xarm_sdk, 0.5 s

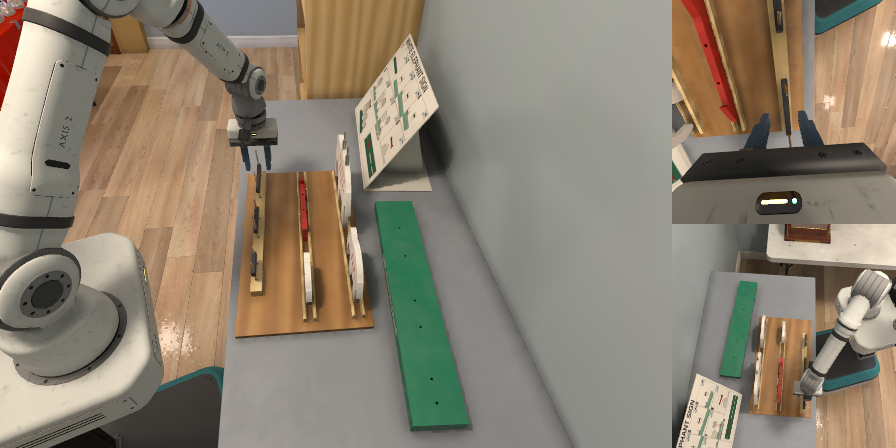R 476 335 105, 0 0 -100, -94 34 -1, 40. Base. Camera 303 -446 732, 31 60 -73, 90 -43 3
arm.set_servo_cartesian([476.0, 334.7, 105.0, -179.7, 0.0, -109.7])
arm.set_gripper_position(309)
base.move(0.0, 0.0, 0.0)

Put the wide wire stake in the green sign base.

arm.set_servo_cartesian([475.7, 336.0, 71.9, -180.2, 0.2, -109.8])
base.move(0.1, 0.0, 0.0)
